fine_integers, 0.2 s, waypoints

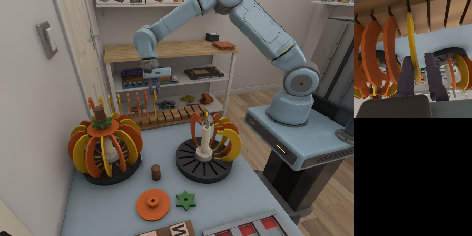R 603 -152 979, 1 39 -92, -100 0 -1, 16. Camera 705 519 1311, -24 -79 -56, -96 28 1
60310,-15238,97882,-20066,19934,3951,1600

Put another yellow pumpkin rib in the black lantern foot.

60306,-15228,97911,-20112,19980,3904,64
